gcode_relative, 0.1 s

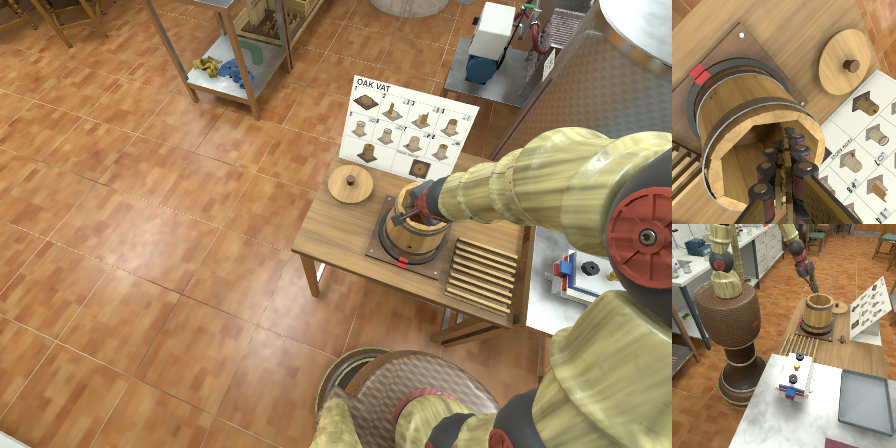R 487 264 1037, 40 21 -89, 41 83 38, 0. Base. Camera 28 228 1761, 37 23 -90, 53 -85 0

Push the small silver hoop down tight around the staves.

G91 G1 X2.2 Y-1.8 Z-1.4 A0.3 B0.4 C0.2 S0.0
